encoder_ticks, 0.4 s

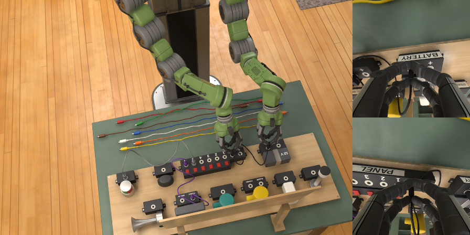R joints -30 27 6 83 134 116 69, 596 65 81, 38 7 -92, -18 98 0, 0, tips 18 -3 145, 18 6 146, -18 8 146, -18 -8 146. L joints 5 7 26 86 144 121 35, 595 222 79, 37 -6 -93, 17 99 0, 0, tips 18 3 145, 18 -6 146, -18 -8 146, -18 7 146. Torso joints 695. Base. Camera 1219 -164 1496, -49 3 -87, 19 98 -8
1706,2358,2112,2995,3572,3368,2836,0,18,-3,145,18,6,146,-18,8,146,-18,-8,146,2109,2128,2342,3032,3685,3428,2447,0,18,3,145,18,-6,146,-18,-8,146,-18,7,146,695,0,0,2048

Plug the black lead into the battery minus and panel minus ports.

1706,2363,2114,2986,3566,3384,2826,0,18,29,122,18,-37,109,-18,-38,108,-18,39,108,2107,2131,2348,3025,3674,3448,2437,0,18,-28,122,18,38,109,-18,37,109,-18,-38,108,694,0,0,2048
